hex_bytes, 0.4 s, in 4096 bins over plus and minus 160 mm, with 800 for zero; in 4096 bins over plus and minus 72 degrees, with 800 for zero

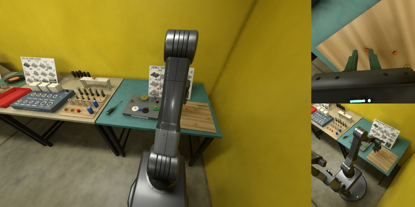R 188 611 585, -1 100 0, 59 0 81, 25. Base. Head 8 43. Camera 1527, 0 69 72, 100 0 0

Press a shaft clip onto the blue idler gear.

7368768B5800800800C5E800800800800800
